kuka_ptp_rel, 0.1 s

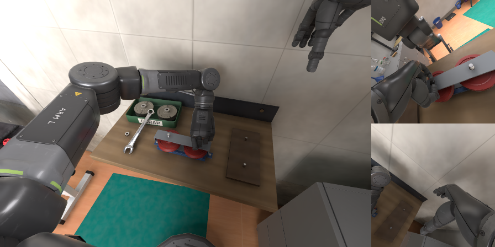R joints 116 37 -75 99 -99 100 -120, 473 -161 1263, 0 0 -100, 100 0 0, 96, tips 15 -12 123, 21 106 124, 4 106 125, -13 107 122, -28 104 102. L joints 91 16 -102 71 126 -97 -122, 423 50 941, -1 -1 -100, 99 11 -1, 5, tips 18 -33 106, 18 -59 108, 7 -45 62, -10 -43 56, -22 -41 51. Torso joints 321. Base. Head 14 46. Camera 83 -3 1414, 66 18 -73, 24 -97 -2

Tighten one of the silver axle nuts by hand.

R: PTP_REL {A1 0.01, A2 -0.07, A3 -0.01, A4 -0.02, A5 -0.01, A6 0.01, A7 0.03}
L: PTP_REL {A1 0.37, A2 -1.78, A3 -0.49, A4 0.80, A5 -3.71, A6 -2.86, A7 -7.81}
L: GRIP(0.0)
